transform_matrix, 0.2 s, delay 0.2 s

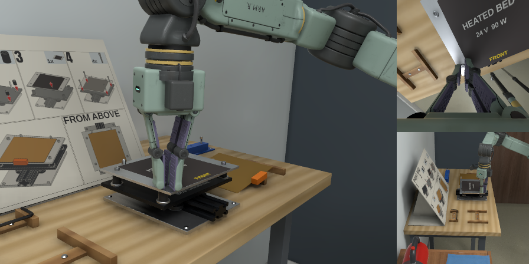R 355 545 82, 0 0 -100, 22 -98 0, 6. Base. Camera -159 628 259, 95 -24 -21, -23 -97 5
matrix: 0.976 0.220 0.003 0.355 0.220 -0.976 0.003 0.545 0.003 -0.003 -1.000 0.082; gripper: 0.006
base: 0.000 0.000 0.000

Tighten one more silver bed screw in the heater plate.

matrix: 0.994 -0.111 0.001 0.356 -0.111 -0.994 0.004 0.547 0.001 -0.004 -1.000 0.082; gripper: 0.000
